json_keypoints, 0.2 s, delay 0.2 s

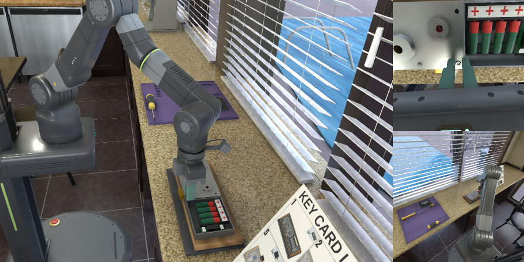R 436 -467 936, 0 1 -100, 4 -100 -1, 11. Base. Camera 261 -1140 1544, 23 83 -51, 97 -24 5
{"arm": {"points": [435.8, -467.9, 1056.0, 435.0, -451.5, 936.0, 436.4, -482.9, 935.9]}, "base": [0.0, 0.0, 0.000]}

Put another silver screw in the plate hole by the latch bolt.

{"arm": {"points": [435.1, -466.9, 1078.2, 434.3, -450.6, 958.3, 435.8, -482.0, 958.2]}, "base": [-0.1, 0.0, 0.000]}
